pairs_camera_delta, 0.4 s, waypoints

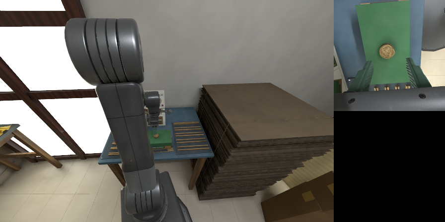R -73 112 705, -1 77 64, 8 63 -77, 56. Base. Camera 1530, 0 -77 -63

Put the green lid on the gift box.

position x=+2 y=+7 z=-57 rotation rx=-0.1 ry=+0.0 rz=+0.0
